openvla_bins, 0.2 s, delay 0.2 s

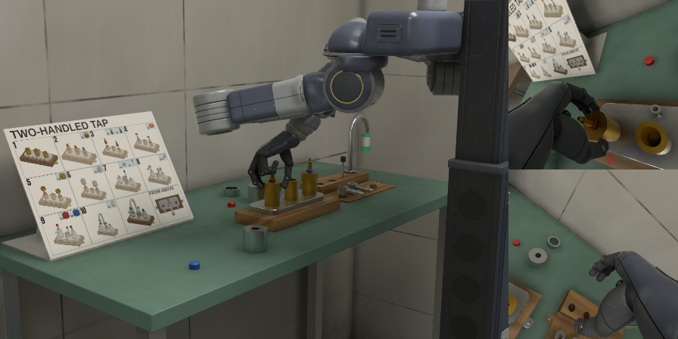R 179 -161 1914, 0 98 20, -76 -13 64, 68, tips 15 5 124, 24 88 126, 6 88 126, -10 40 66, -21 39 60. L 45 34 1722, 0 98 20, 100 1 -5, 43, tips 15 -18 125, 24 -75 125, 7 -76 125, -10 -40 66, -22 -39 60. Base. Camera 487, 0 -98 -20

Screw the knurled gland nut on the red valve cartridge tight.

128 128 128 128 128 128 181 128 128 128 128 128 128 128 128 128 128 128 128 128 128 128 128 128 128 128 141 133 61 130 116 123 127 135 126 128 135 126 128 128 127 128 129 127 128 128 128
